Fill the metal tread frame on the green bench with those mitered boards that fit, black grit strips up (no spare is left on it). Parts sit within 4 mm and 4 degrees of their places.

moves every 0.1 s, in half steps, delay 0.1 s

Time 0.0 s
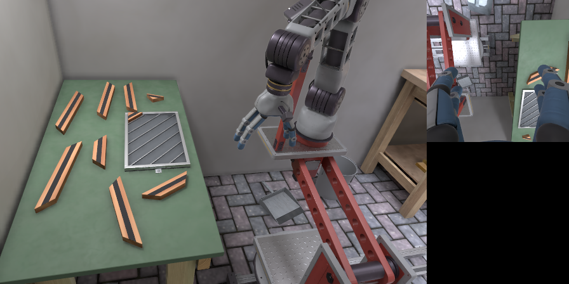C536 R547617419500600501402500478126t518426647i518574647m482574647r482426647e603536494

hold
R500494500
R500482497e502482496
R500466497e503462494
R500460497e504454493
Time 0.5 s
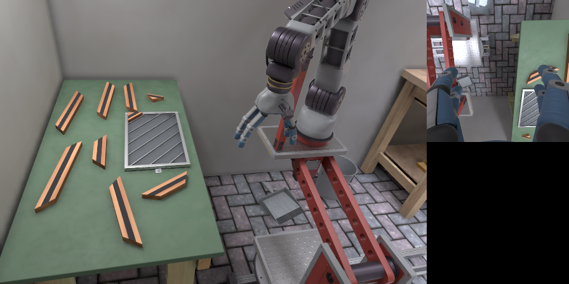C536 R547614419500600501402500478126t518426647i518574647m482574647r482426647e603536494

R500470503e503464497
R500486503
hold
hold
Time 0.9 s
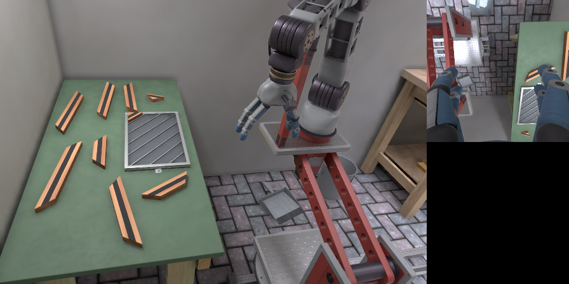C536 R547609419500600500402500478126t518426647i518574647m482574647r482426647e604528493

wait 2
B500500501
B500501507
B500504517
B500507530
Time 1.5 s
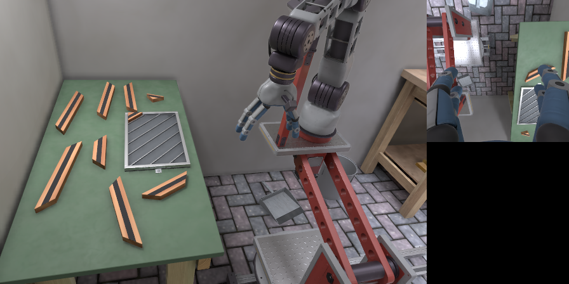C536 R547609419500600500403500478126t518426647i518574647m482574647r482426647e603529493

B500509542
B501511553
B501513562
B501514571
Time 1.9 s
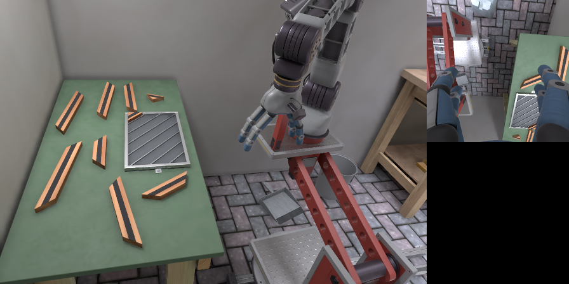C536 R549609408500600501405500467126t518426647i518574647m482574647r482426647e596529487

B502515577
B504516582
B505516584
B505516585
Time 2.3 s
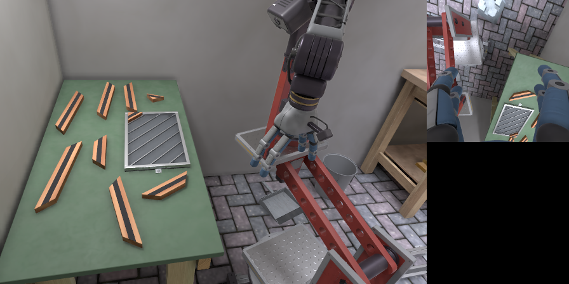C536 R553609391500600501413500451126t518426647i518574647m482574647r482426647e584529476

B506514583
B506513581
B506512576
B506510569
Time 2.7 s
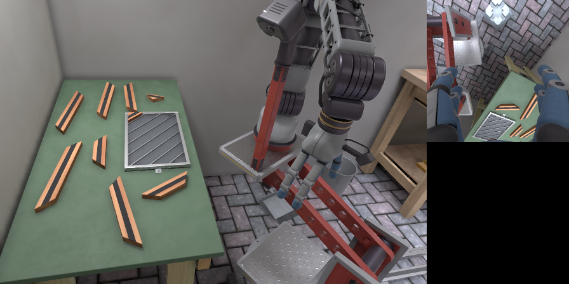C536 R565609370500600501428500430126t518426647i518574647m482574647r482426647e574529462

B506508560
R500500500 B505506551
B504505540
B503503528
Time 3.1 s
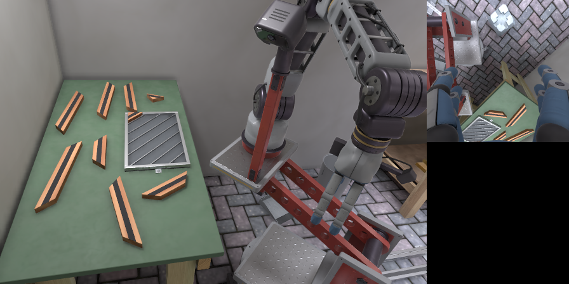C536 R576609358500600501442500419126t518426647i518574647m482574647r482426647e569529451

B501502515
hold
hold
hold
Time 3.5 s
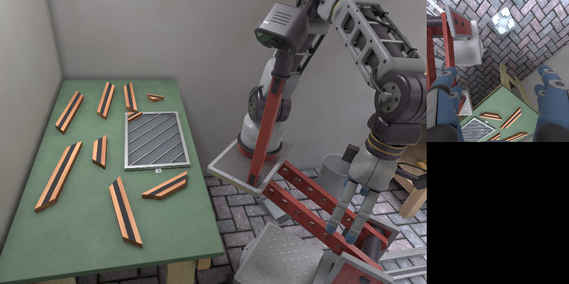C536 R580609355500600501446500416126t518426647i518574647m482574647r482426647e568529447

hold
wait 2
R497500500 B500500502
R494500503500502500500 B500500505
R489500505500504500500 B500500508
